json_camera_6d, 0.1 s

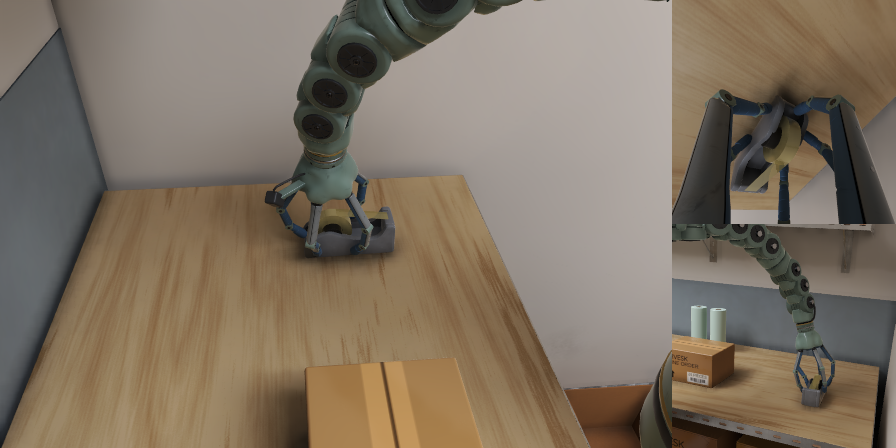R -19 13 963, -2 57 82, 27 -79 55, 72, tips 0 -38 191, 32 -10 191, 19 26 191, -34 46 191, -55 -18 191. Camera 637, 0 -79 -62
{"arm": {"position": [-0.019, 0.013, 0.963], "rotation": [-0.962, -0.235, 0.135, 0.270, -0.789, 0.552], "gripper": 0.072, "thumb": [0.000, -0.038, 0.191], "index": [0.032, -0.010, 0.191], "middle": [0.019, 0.026, 0.191], "ring": [-0.034, 0.046, 0.191], "little": [-0.055, -0.018, 0.191]}}

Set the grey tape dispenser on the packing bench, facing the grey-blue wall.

{"arm": {"position": [-0.019, 0.015, 0.963], "rotation": [-0.964, -0.227, 0.140, 0.266, -0.792, 0.549], "gripper": 0.057, "thumb": [0.000, -0.005, 0.179], "index": [-0.016, 0.001, 0.168], "middle": [-0.003, -0.013, 0.171], "ring": [-0.009, 0.013, 0.182], "little": [-0.005, -0.008, 0.177]}}
